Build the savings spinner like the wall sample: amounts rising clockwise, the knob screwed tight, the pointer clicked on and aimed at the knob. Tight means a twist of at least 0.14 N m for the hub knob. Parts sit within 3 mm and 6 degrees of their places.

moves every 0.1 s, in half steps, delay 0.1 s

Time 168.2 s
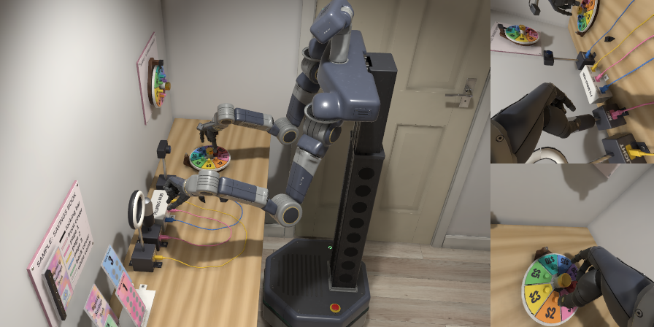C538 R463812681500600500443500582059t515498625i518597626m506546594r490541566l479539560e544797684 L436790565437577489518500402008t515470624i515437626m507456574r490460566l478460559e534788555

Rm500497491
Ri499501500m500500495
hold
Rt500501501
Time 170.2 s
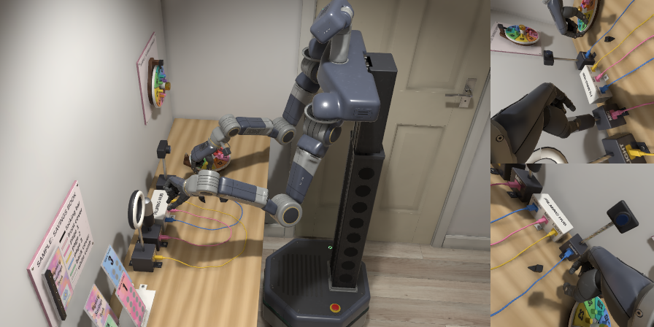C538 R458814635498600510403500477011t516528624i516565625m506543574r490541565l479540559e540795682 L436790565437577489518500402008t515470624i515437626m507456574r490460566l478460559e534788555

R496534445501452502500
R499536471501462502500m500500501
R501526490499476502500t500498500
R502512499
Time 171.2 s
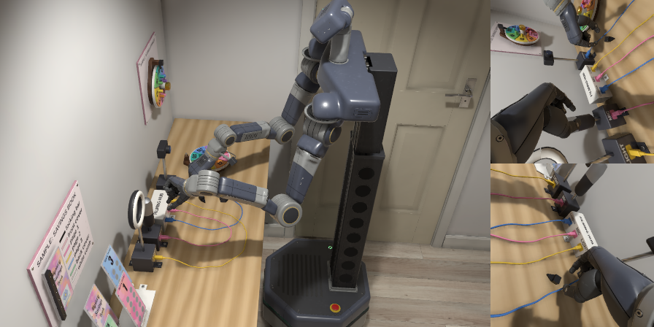C538 R457822625493599510416500445014t515526625i515567626m506543575r490541566l479539560e539795682 L436790565437577489518500402008t515470624i515437626m507456574r490460566l478460559e534788555

R506528493
R508542494502500501500
R507548498
R504538499
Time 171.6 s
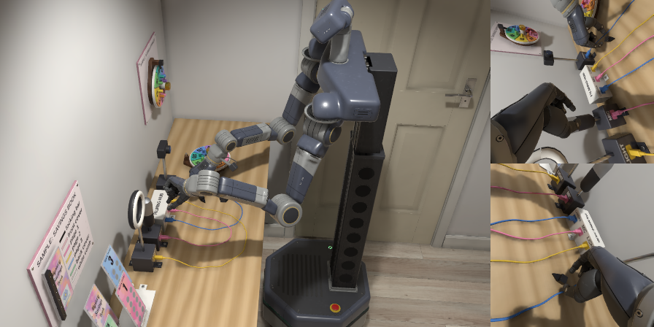C538 R457829623493599511416500445014t515526625i515567626m506543575r490541566l479539560e540795682 L436790565437577489518500402008t515470624i515437626m507456574r490460566l478460559e534788555

R501522502
R501508502
hold
hold
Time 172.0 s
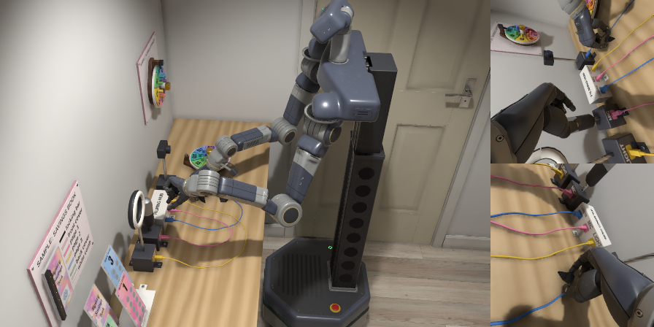C538 R458834623493599511416500445014t515526625i515567626m506543575r490541566l479539560e541796682 L436790565437577489518500402008t515470624i515437626m507456574r490460566l478460559e534788555

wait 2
Rt500506500i500494500
R502500501
R502500501500498500500t500506500i500494500
Rt500505500i501493500
Rt500505498i501493498m500500499l500500499
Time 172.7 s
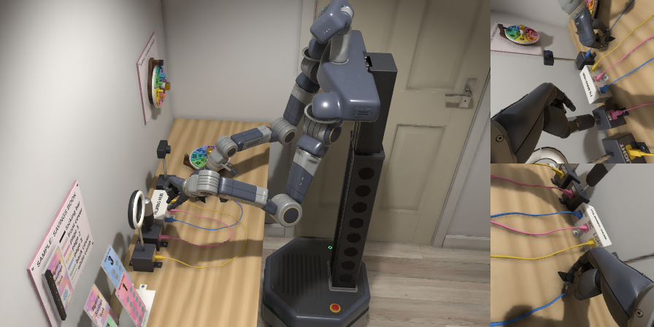C538 R458834623493599511417500445007t515531625i515562626m506543575r490541566l479539560e541796682 L436790565437577489518500402008t515470624i515437626m507456574r490460566l478460559e534788555

Rt502516495i503484494m500500497r500500497l500500498
R501500502500498500500t503526489i505475488l501500497
R501496502t503529488i505474488m500500497r500500497
R501484502t503529488i505474488m500500497r500500497l501500497
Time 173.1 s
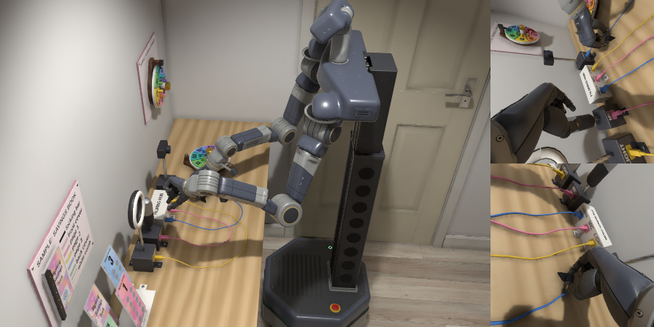C538 R458834623493599511417500444004t515532624i516559625m506544572r490541564l479539558e541796683 L436790565437577489518500402008t515470624i515437626m507456574r490460566l478460559e534788555

R501468504m500500497r500500497
R495448517500488500500m500500497r500500497l500500498
R490436537500470500500m500500497r500500497l500500498
R480448567498460499500
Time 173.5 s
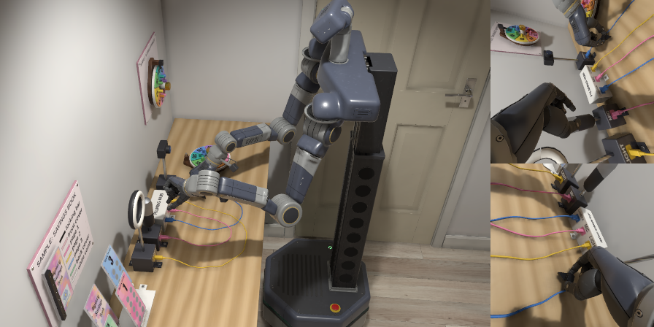C538 R457828625493599510419500441004t515533624i516559625m506544569r490540561l479540555e540795683 L436790565437577489518500402008t515470624i515437626m507456574r490460566l478460559e534788555

R471470592498458499500t504528488m500500497r500501497l500501498
R468484603500456500500
R467488607500456500500m500500497l500501498
R465490607500456500500r499501499
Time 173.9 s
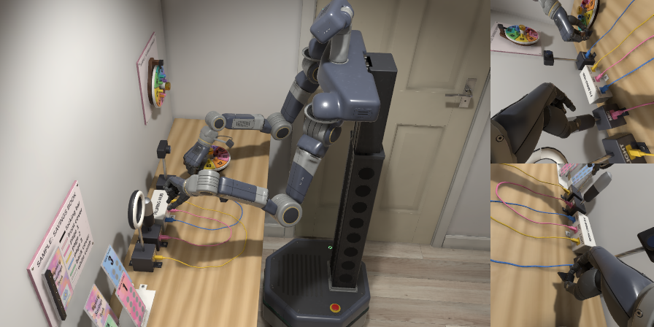C538 R451820642490599507441500419003t515533624i516559625m506544566r491541558l479540553e536794690 L436790565437577489518500402008t515470624i515437626m507456574r490460566l478460559e534788555

R466492605500456500500
R468492605500454500500m500501499r499501499l500501499
R468492605500456500500
R470494598500460500500
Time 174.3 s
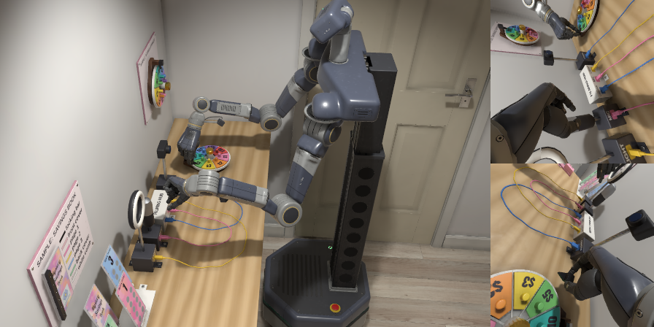C538 R444818665488599503471500404004t515533624i516559625m507544564r490542557l478541551e527788699 L436790565437577489518500402008t515470624i515437626m507456574r490460566l478460559e534788555

R475500585502464501500
R486508554501476502500
R494516523499488502500
R500512506500496500500
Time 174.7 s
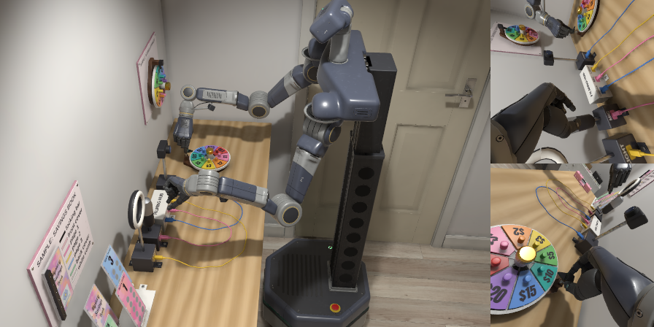C538 R438819682488599500496500400004t515533624i516559625m507545563r490542556l478542551e517778706 L436790565437577489518500402008t515470624i515437626m507456574r490460566l478460559e534788555

hold
hold
hold
hold
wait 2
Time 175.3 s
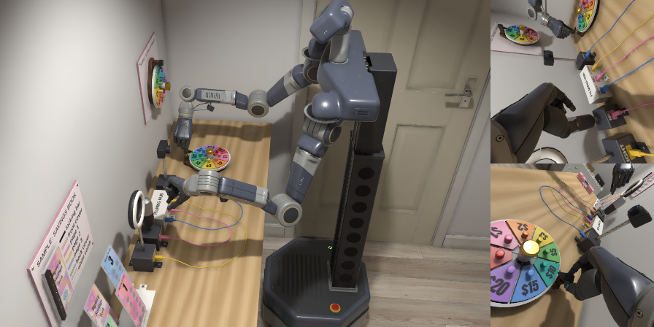C538 R438820683488599500498500400004t515533624i516559625m507545563r490542556l478542551e516777706 L436790565437577489518500402008t515470624i515437626m507456574r490460566l478460559e534788555

R502500499501504502500
R502502499501506504500
R502506499499504504500
R502508501
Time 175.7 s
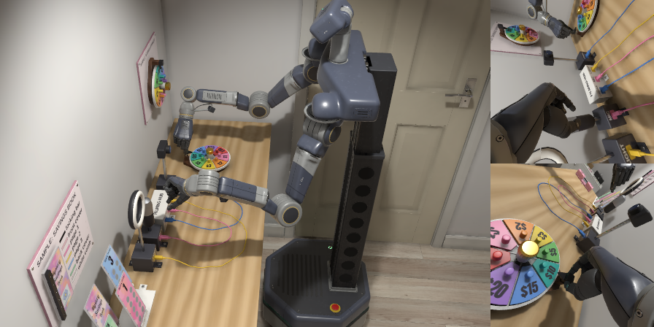C538 R437821683486599501495500400004t515533624i516559625m507545563r490542556l478542551e517778706 L436790565437577489518500402008t515470624i515437626m507456574r490460566l478460559e534788555

R502510501
R502510501
R502510501
R502506501
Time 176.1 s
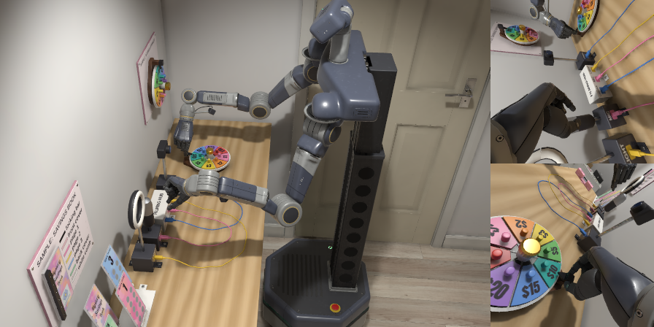C538 R437823683486599500495500400004t515533624i516559625m507545563r490542556l478542551e518779706 L436790565437577489518500402008t515470624i515437626m507456574r490460566l478460559e534788555

R502502501
hold
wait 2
Rt505528489r500501500
hold
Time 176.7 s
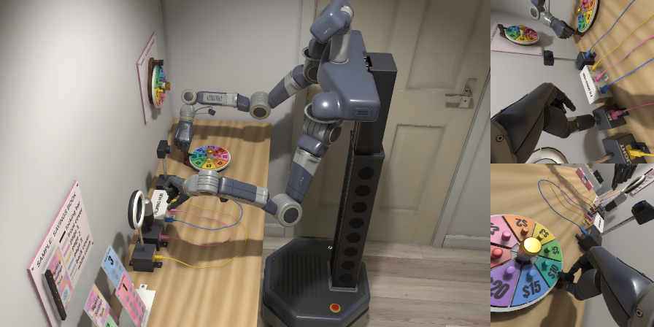C538 R437824683485599500495500400004t515533624i516559625m507545563r490542556l478542551e518779706 L436790565437577489518500402008t515470624i515437626m507456574r490460566l478460559e534788555

hold
Rt502515495i502486495
Rt499500500i500500501r500499500
R504498501500498500500t500499500i500502500
Rt500498500i500502500
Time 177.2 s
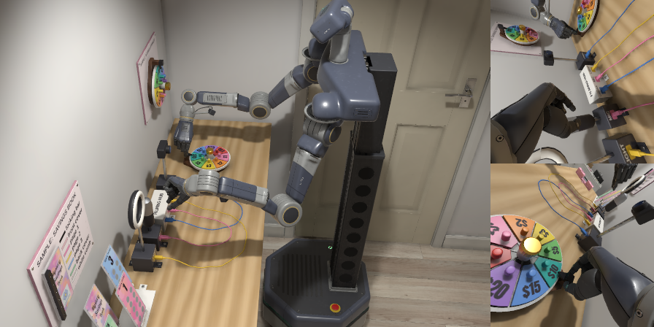C538 R437824683485599500495500400006t516531625i516561626m507545563r490542556l478542551e518779706 L436790565437577489518500402008t515470624i515437626m507456574r490460566l478460559e534788555

R504492501500500500500t500497499i500503499
R504482501t500495499i500505499m500500502r500499502l500499501
R506476500i499505500m500501504r500497503l501498505
R505478495t499498500i499503500m500498507r500499506l500499504
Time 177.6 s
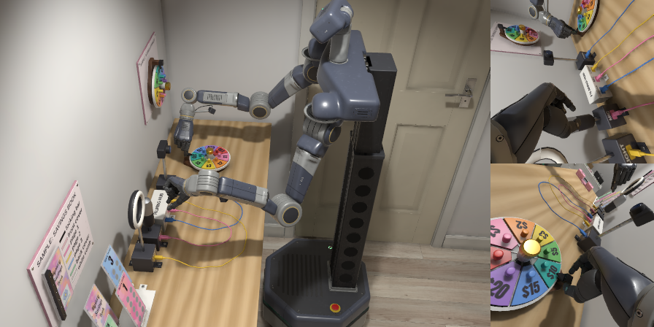C538 R438822683486599500495500400012t515527624i516565625m507545564r490541557l478541551e518779706 L436790565437577489518500402008t515470624i515437626m507456574r490460566l478460559e534788555

R504486486t500500501m500499504l501498504
R504494478m500500502r500500503l501499504
R501500480m500499504r500500502l501499504
R502504486r500500502
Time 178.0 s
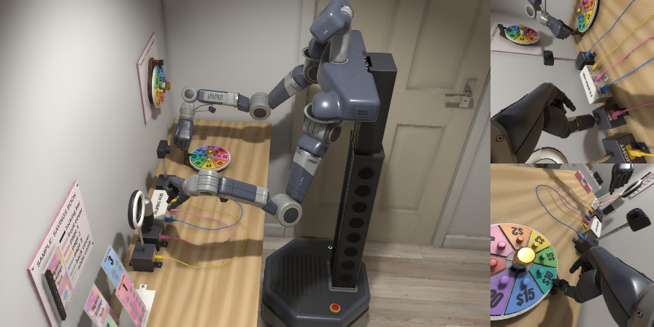C538 R438819679486599500495500400014t515526625i515567625m507544569r490540563l479539557e518779705 L436790565437577489518500402008t515470624i515437626m507456574r490460566l478460559e534788555

R502506494r500500502
R502512499m500501502r500500502
R502518501
R502524501
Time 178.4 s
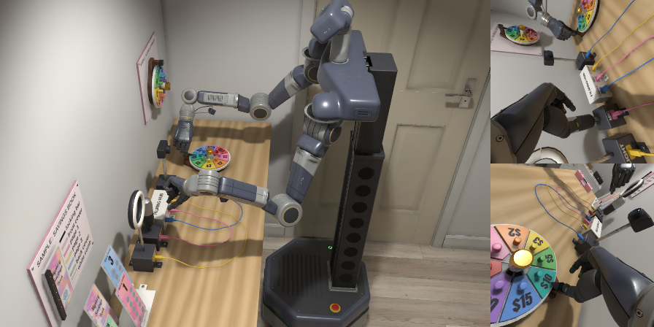C538 R438820678485599501495500400013t515526625i515567625m507543573r490540565l479539559e518779704 L436790565437577489518500402008t515470624i515437626m507456574r490460566l478460559e534788555

Rt499500500
Rt499501500
hold
R504522501
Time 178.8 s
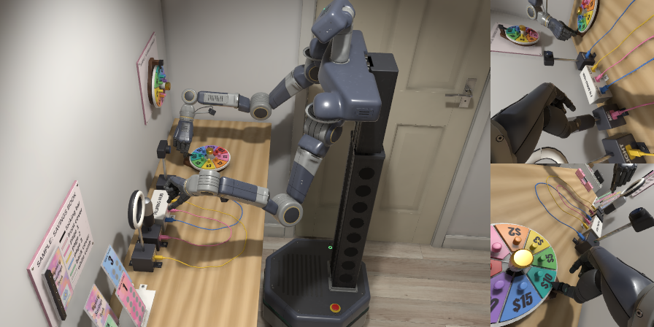C538 R438820678485599501495501400014t516526624i515567625m507543574r490540566l479539559e518779704 L437790565437577489518500402008t515470624i515437626m507456574r490460566l478460559e534788555

R504522501498500499500
Rt498501500
R504524501
R504528501
R504532501
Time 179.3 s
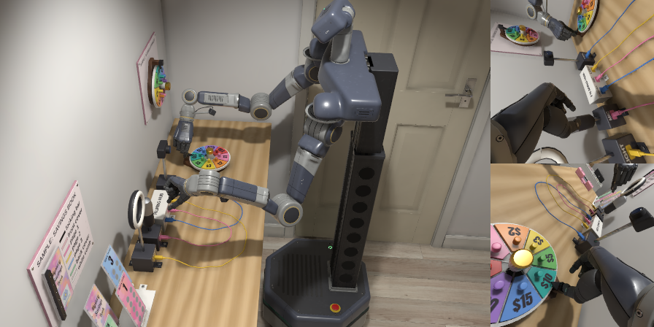C538 R438820678484599502495501400014t515527624i515567625m507543574r490540566l479539559e518779704 L436790565437577489518500402008t515470624i515437626m507456574r490460566l478460559e534788555

R504536501t498501501
R502540501
R502542501
hold
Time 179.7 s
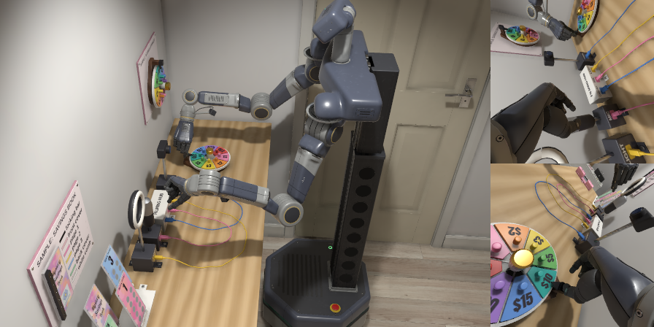C538 R438820678484599502494501400013t515527624i515567625m507543574r490540566l479539559e518779704 L437789565437576489518500402008t515470624i515437626m507456574r490460566l478460559e534788555

hold
R502530501
R504516501
R501506502
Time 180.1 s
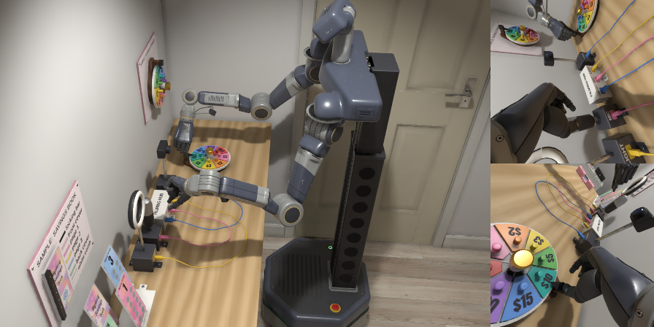C538 R438820678484599503494502400013t515527624i515567625m507543574r490540566l479539559e518779704 L437790565437577489518500402008t515470624i515437626m507456574r490460566l478460559e534788555

R503496503
R504492507
R505492514t499500500
R505494522t501499500
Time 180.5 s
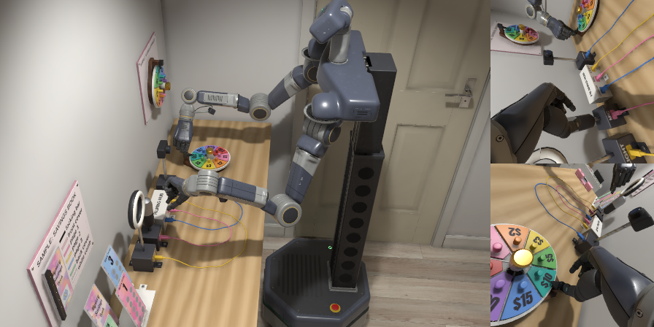C538 R438820678485599501495500400013t514527625i515567625m507543574r490540566l479539559e518780704 L436790565437577489518500402008t515470624i515437626m507456574r490460566l478460559e534788555

R503500526
R501510519
R500516508
R499520502
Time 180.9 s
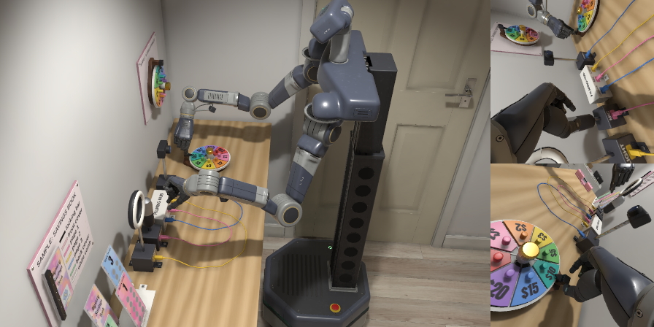C538 R438821683485599501495500400014t515527625i515567625m507543574r490540566l479539559e518779706 L436790565437577489518500402008t515470624i515437626m507456574r490460566l478460559e534788555

R500518500
R500512500
hold
hold
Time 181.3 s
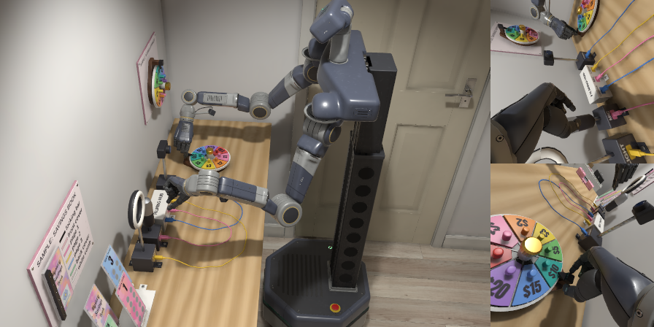C538 R437824683485599501495500400014t515526625i515567625m507543574r490540566l479539559e518779706 L436790565437577489518500402008t515470624i515437626m507456574r490460566l478460559e534788555

hold
Rt500507499i500495500
hold
Rt500506500i500495500
R502498501500498500500t500499500i500495500
Ri500495500
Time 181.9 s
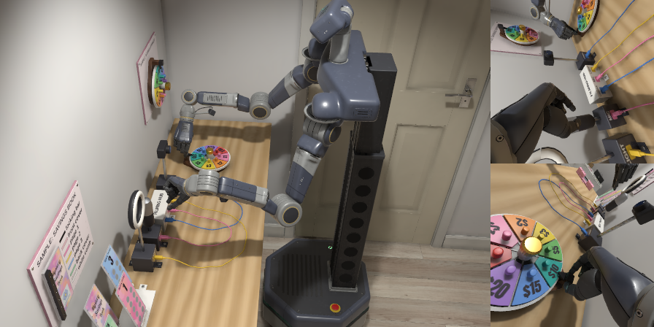C538 R437824683485599501495500400007t515531624i515563625m507543574r490540566l479539559e518779706 L436790565437577489518500402008t515470624i515437626m507456574r490460566l478460559e534788555

Rt501506498i501495498
R504498501t502518495i503485494m500500498r500501498l500501498
R504494501500502500500t503527490i505477489m500500497r500500497
R504490501t503528489i505474488m500500497r500500497l501500497
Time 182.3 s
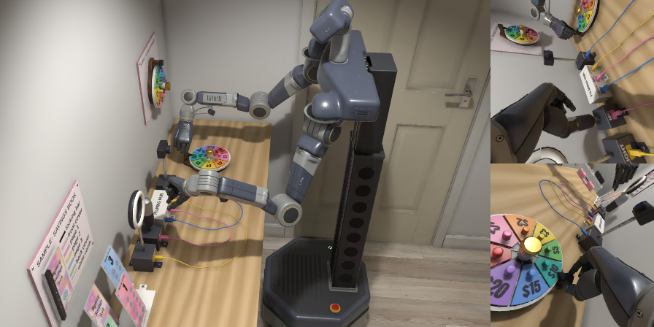C538 R437824683485599501496500400005t515532624i516560625m507544574r490540565l479539559e518779705 L436790565437577489518500402008t515470624i515437626m507456574r490460566l478460559e534788555

R502490501m500500497r500500497l501500498
R502492501m500500497r500500497l501501498
Rm500500497r500500497l500500498
Rm500500497r500500497l500500498
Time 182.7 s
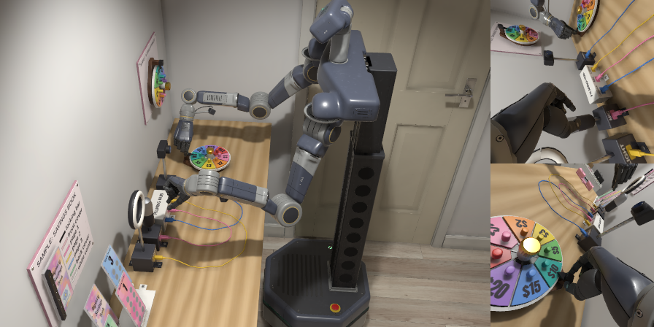C538 R438823683486599501495500400004t515533624i516560625m507544570r490540561l479540556e518779706 L436790565437577489518500402008t515470624i515437626m507456574r490460566l478460559e534788555

hold
Rt503527489m500500497r500501498l500501498
hold
Rm500500497r500501498l500501498
hold
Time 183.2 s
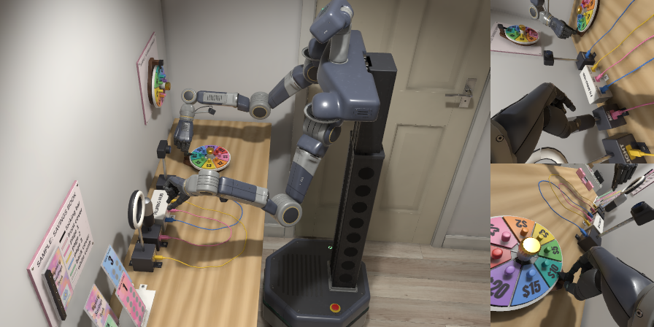C538 R438823683486599501495500400004t515533624i516560625m507544565r490541558l479541553e518779706 L436790565437577489518500402008t515470624i515437626m507456574r490460566l478460559e534788555

hold
R502502501m499501499r499501499l500501499
R502506501
R502504501
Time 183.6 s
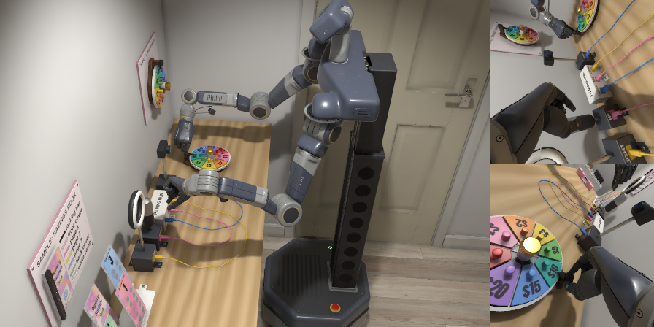C538 R437824683485599501495500400004t515533624i516560625m506545563r490542556l478542551e518779706 L436790565437577489518500402008t515470624i515437626m507456574r490460566l478460559e534788555

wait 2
Rt501514495i502487495
Rt501500500i500499500
Rt500498500i500501500
Rt500498500i500502500
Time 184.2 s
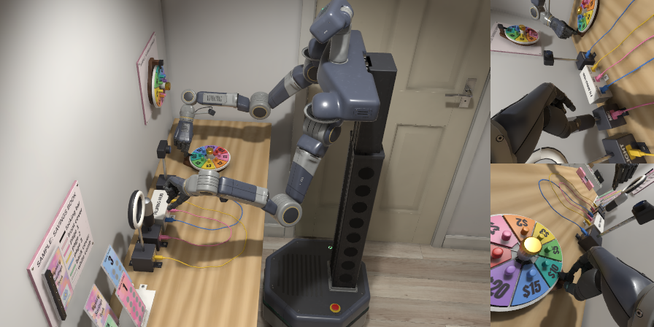C538 R437824683485599501495500400006t515531624i515561625m506545563r490542556l478542551e518779705 L436790565437577489518500402008t515470624i515437626m507456574r490460566l478460559e534788555

R504488501t500497500i500503500
R506472502499502502500t500492500i499508500m500500502r500499502l500499501
R513448507500508508500t500492500i499509500m500501504r500499506l501497503
R526430513502516517500m500499507r500499505l500499504
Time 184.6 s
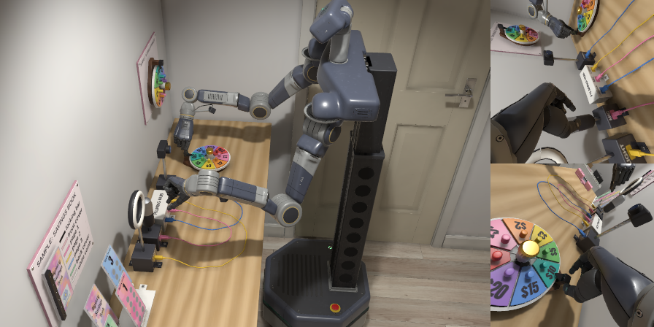C538 R438820683484599501494500400015t515526624i515567625m506545564r490541557l478541551e518779706 L436790565437577489518500402008t515470624i515437626m507456574r490460566l478460559e534788555

R547428525504522524500i500503500m500499504l500499503
R565436536503524526500m500498505r500500502l500501504
R577442543505526526500m500499504r500500502l501499504
R583444547507528527500r500500502l501499504
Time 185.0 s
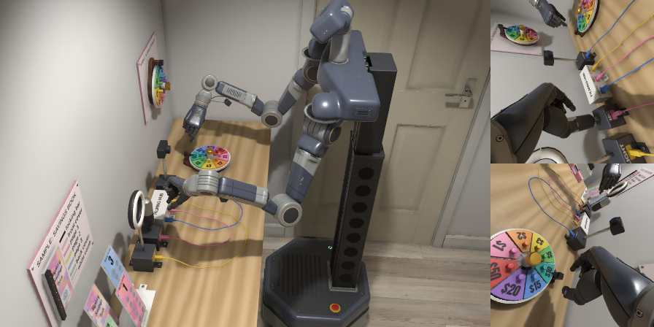C538 R448805689467594508477500403021t515522624i515572625m506543571r490541562l478540556e531790706 L436790565437577489518500402008t515470624i515437626m507456574r490460566l478460559e534788555

R585448547509528527500m500500502r500500502
R583454547510526525500m500501502r500500502
R565478536509522521500r500500502
R540508521509516515500
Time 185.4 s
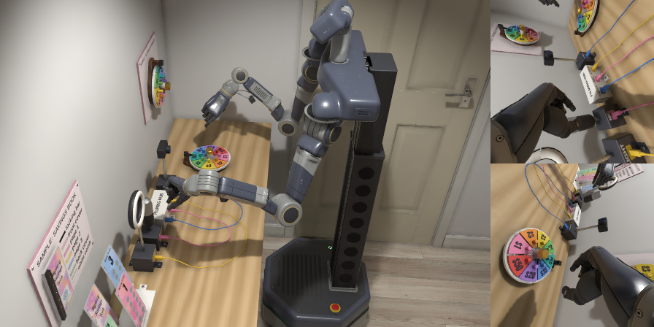C538 R465794699452585522458500409021t515521624i515572625m506543574r490540565l478539559e550799703 L436790565437577489518500402008t515470624i515437626m507456574r490460566l478460559e534788555

R518516511506510508500
hold
R501500502500500500500
R502500501
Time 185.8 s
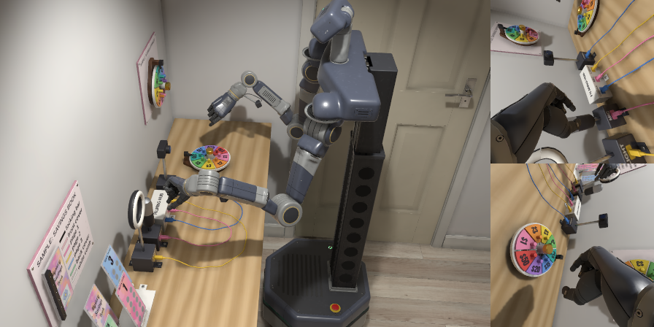C538 R468796701449582528453500412021t515521624i515572625m506544574r490540566l478539560e560802699 L436790565437577489518500402008t515470624i515437626m507456574r490460566l478460559e534788555

hold
hold
hold
hold
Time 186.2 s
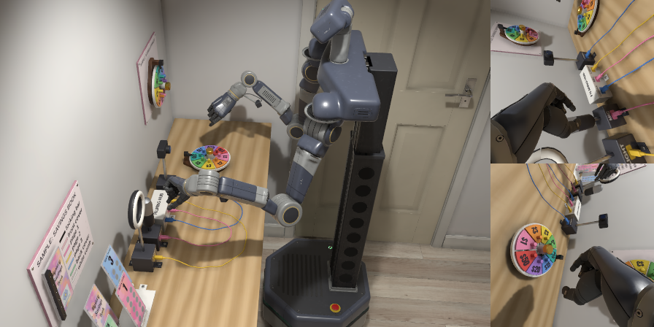C538 R468796701449582527453500412021t515521624i515572625m506544574r490540566l478539560e560802700 L436790565437577489518500402008t515470624i515437626m507456574r490460566l478460559e534788555

hold
hold
hold
hold
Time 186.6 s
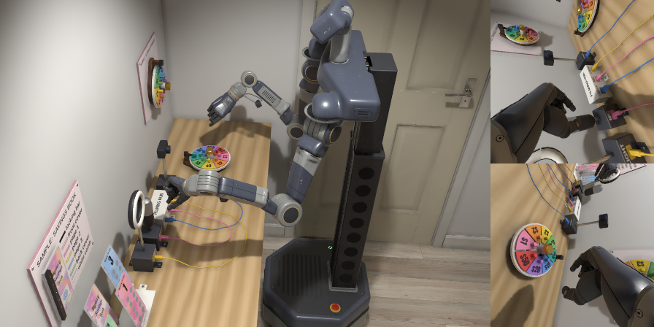C538 R468796701449582527453500412021t515521624i515572625m506544574r490540566l478539560e560802700 L436790565437577489518500402008t515470624i515437626m507456574r490460566l478460559e534788555

done
